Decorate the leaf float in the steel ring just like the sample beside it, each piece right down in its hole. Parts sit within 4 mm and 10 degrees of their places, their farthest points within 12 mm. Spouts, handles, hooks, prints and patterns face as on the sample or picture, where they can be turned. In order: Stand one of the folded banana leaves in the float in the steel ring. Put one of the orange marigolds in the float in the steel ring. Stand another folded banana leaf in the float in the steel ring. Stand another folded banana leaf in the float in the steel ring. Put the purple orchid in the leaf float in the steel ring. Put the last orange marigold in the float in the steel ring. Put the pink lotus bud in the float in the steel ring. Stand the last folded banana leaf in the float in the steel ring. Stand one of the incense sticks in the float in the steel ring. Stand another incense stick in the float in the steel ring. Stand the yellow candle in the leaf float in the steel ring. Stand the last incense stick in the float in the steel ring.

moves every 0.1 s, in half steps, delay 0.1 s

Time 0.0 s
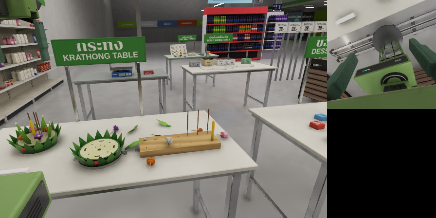C521 R414515374500600499600500503104e415362301

hold
B500499500
B500496500
B500491500
B500486500
B500482500
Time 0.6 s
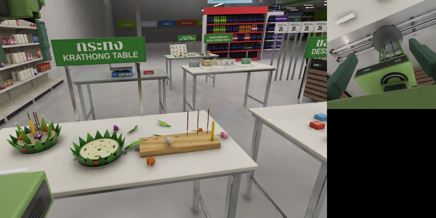C521 R416515374500600499600500503104e418362301

B500478500
B500474500
B500469500
B500465499
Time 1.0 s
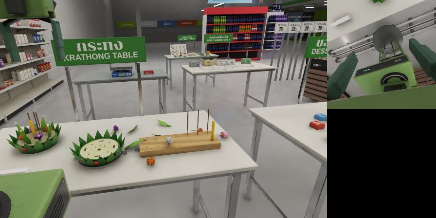C521 R426515376500600499600500503104e430362303

B500462499
B500459500
B499455500
B499451500
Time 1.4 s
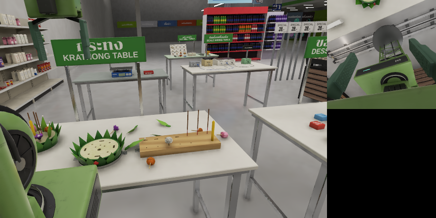C521 R443515378500600499600500503104e447362305

B501448500
B500445500
B499443499
B500440499
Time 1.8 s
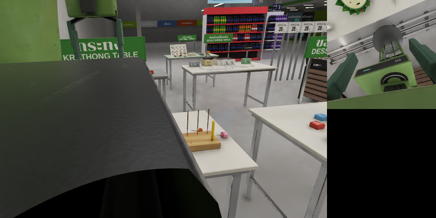C521 R467515382500600499600500503104e471362309

B500438499
B500436500
B500434500
B500433500
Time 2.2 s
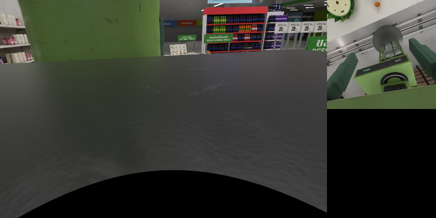C521 R498515386500600499600500502104e499362313

B500431499
B500430499
B500430500
B500430500
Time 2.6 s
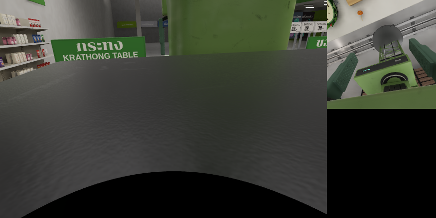C521 R525515390500600499600500502104e529362318

B500430499
B500430499
B501430500
B501431500
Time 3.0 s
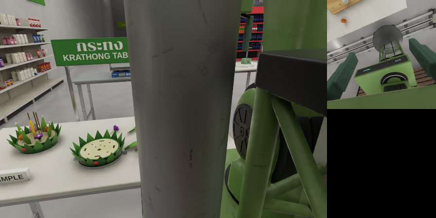C521 R555515395500600499600500502104e560362322

B500432499
B500433499
B500435500
B500437500
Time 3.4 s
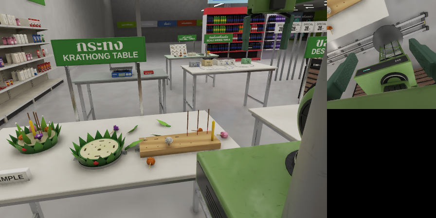C521 R585515399500600499600500502104e589362327

B500439500
B500441500
B501444499
B501447499
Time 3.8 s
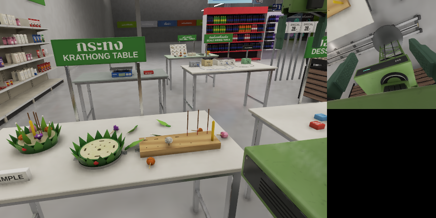C521 R612515403500600499600500502104e615362331

B500449500
B500452500
B500456500
B500460500
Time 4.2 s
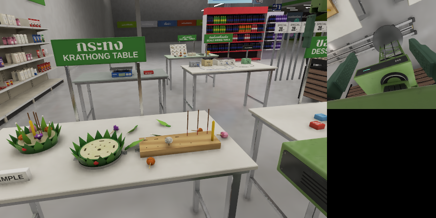C521 R633515406500600499600500502104e636362334

B500464500
B500468499
B501472499
B501476500
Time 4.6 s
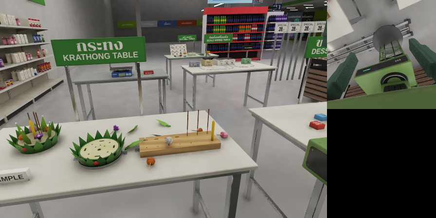C521 R649515409500600499600500502104e651362336

B500479500
B500484500
B500489500
B500493500
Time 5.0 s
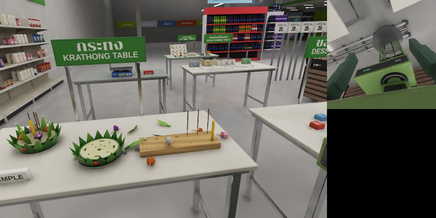C521 R657515410500600499600500502104e658362337

hold
B500499506
B500500517
B500500529
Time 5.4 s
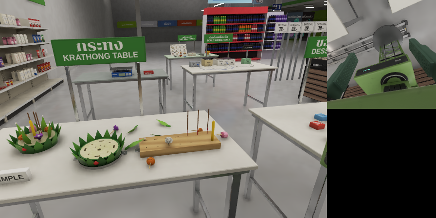C521 R657515410500600499600500503104e658362337

B500500540
B500500550
B500500559
B500500566
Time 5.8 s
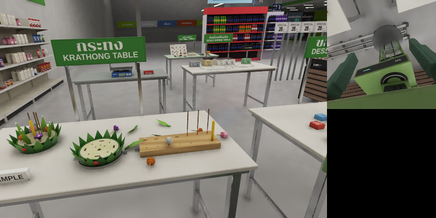C521 R644515409500600499599500516104e654362336

B500500572
B500500575
B500500577
B500500577
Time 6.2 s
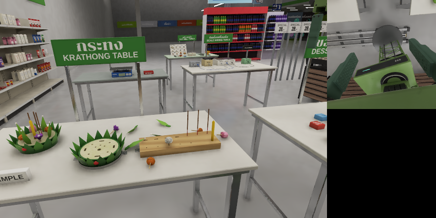C521 R623515403501600499593500537104e649362334

B500500574
B500500570
B500500564
B500500557
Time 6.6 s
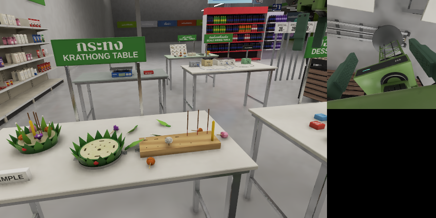C521 R604515392501600500582500557104e644362331

B500500548
B500500537
B500500526
B500500514
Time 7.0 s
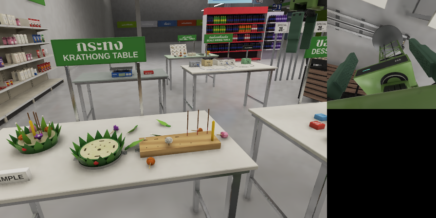C521 R593515384501600500574500568104e642362329

hold
hold
R482500508498508500500 B500500500
R461502518496518501500
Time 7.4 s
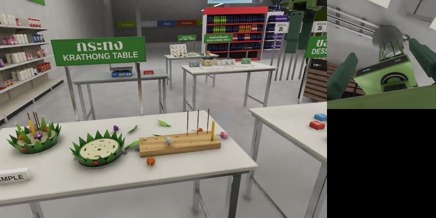C521 R592515383501600499573500568104e641362330

R440516528496528501500
R429532533493534503500
R422544536493536503500
R422548538493536503460
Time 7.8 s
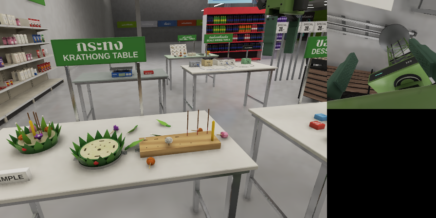C521 R578520389499600495586503550104e626365344

R422550536493536503460
R422552536493536503460
R422554538493536503460
R422552536493536503462
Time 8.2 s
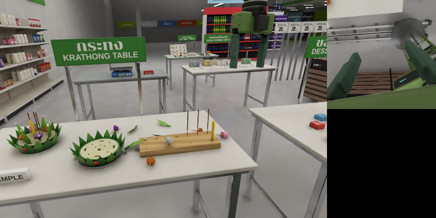C521 R561531397496599490597506524074e607372361

R422554536493536505500
R422556536493536505500
R422556536493536503500
R420556535493536503500
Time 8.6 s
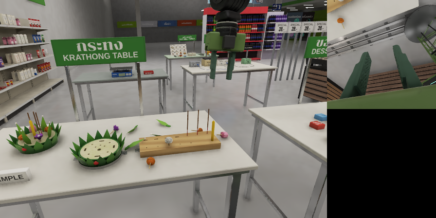C521 R544543405491599486600508496043e590382376

R420558537495536503500
R422558538495536503500
R422560536493536505500
R422560536493536505500
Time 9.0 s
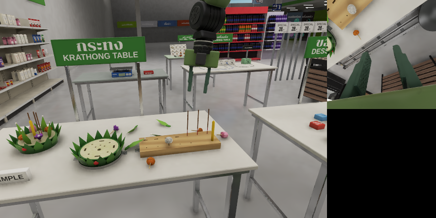C521 R527556413486598485595509469043e575394388

R420560537493536503500
R420560537493536503500
R420562537495536503500
R422562538495536503500
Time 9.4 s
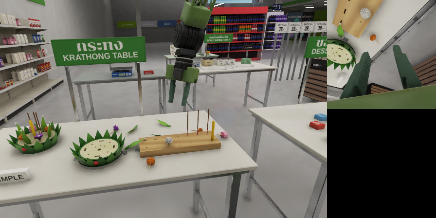C521 R509570421480597484582507444043e560407398

R420562535493536505500
R422562538493536505500
R422564538495536503500
R422564536495534503500
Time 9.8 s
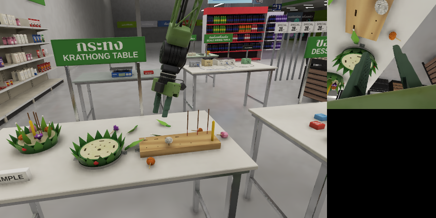C521 R492584430475596485564505423043e548423405

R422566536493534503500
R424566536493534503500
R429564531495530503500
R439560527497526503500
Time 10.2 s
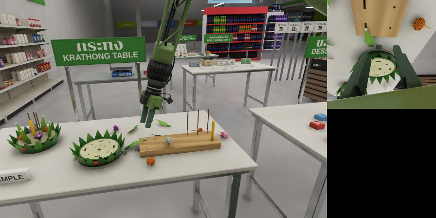C521 R474601438470595488540501408043e537439411

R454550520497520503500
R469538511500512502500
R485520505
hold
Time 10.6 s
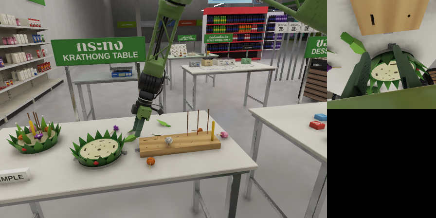C521 R467609441468594490530500405043e531448413

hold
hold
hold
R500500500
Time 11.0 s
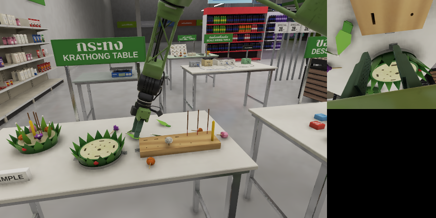C521 R467609441468594490530500405043e531448413

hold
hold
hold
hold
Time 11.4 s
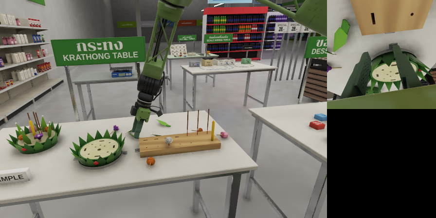C521 R467609441468594490530500405043e531448413

R497486503498492502500
R496474507496482501500
R495474511494474501500
R493480513492468500500
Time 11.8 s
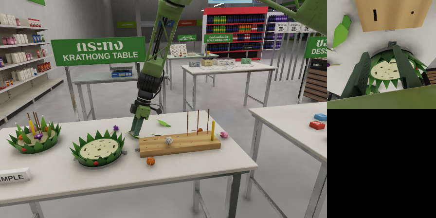C521 R466605442469593483542498409043e533447415

R493486513492464500500
R493490513491464502500
R493494513489464502500
R495496515489464502495
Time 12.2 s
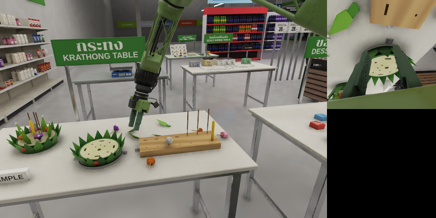C521 R465603444473592471562493422043e533452420

R495494513491464502500
R495496513492464500500
R495500513492464500500
R495500515491464502500
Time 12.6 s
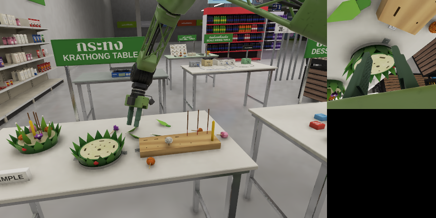C521 R464602448483589459581489442038e532459424

R495498513491464502500
R495500513492464500500
R495500513492464500500
R495500513491464502500
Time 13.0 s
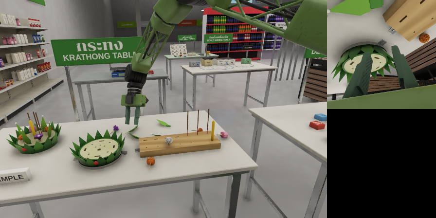C521 R463602451495586450594487468038e529469427

R497502514491464502500
R497504514492464500500
R497502514492464500500
R496502516491464502500
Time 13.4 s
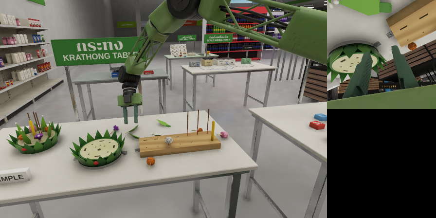C521 R462602454508583445599487496038e525480429

R496504516491464502500
R496506516492464500500
R498506516492464500500
R498506516492464500500
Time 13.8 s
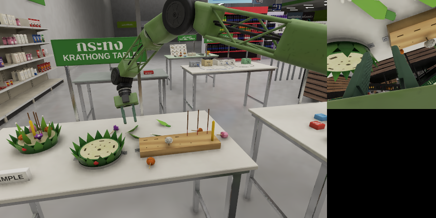C521 R461602457523580444596489524038e521492429

R498506516492464500500
R497508514492464500500
R499508514491464502500
R499510514492464500500
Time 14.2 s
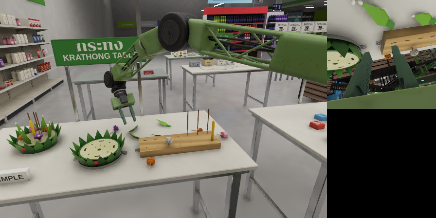C521 R461604461537576447586492550038e517505429

R500512516492464500500
R501516515492464500500
R503516513492466500500
R502518511492470500500
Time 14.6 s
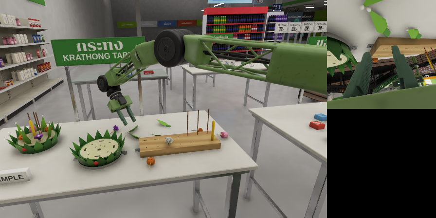C521 R461606464550574455570497572038e513518427

R505524507494476501500
R507524504496484499500
R506516499498492500500
hold
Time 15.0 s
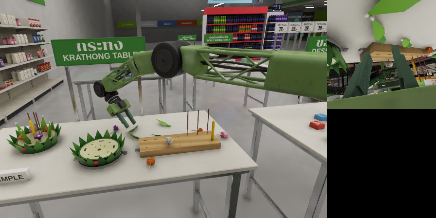C521 R462611466557572460558500582038e512524426

hold
hold
hold
R507518495502500500500
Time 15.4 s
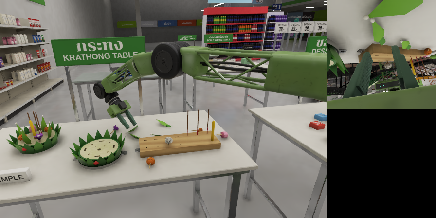C521 R462611466557572460557500582038e512524426

R515538489
R517544487
R517540489
R512532490
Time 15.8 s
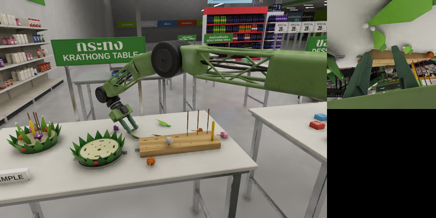C521 R465619463557572461557500582038e512522426

R510524492
R507516495
R504508499
R500504500
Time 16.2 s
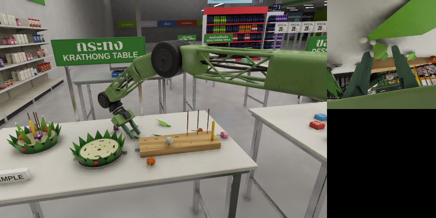C521 R467624462557572461557500582038e512522426

hold
hold
hold
R500502498500500500491
R502504498500500500484
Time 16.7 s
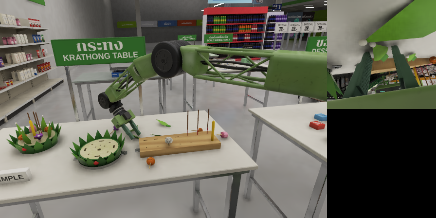C521 R467624462557572461557500582038e512522426

R502504498
R502504498
hold
R502504498500500500490
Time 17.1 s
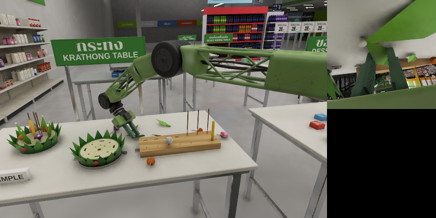C521 R468624462557572461557499582022e512522426

R502502500500500500490
hold
R500506498
R500502498
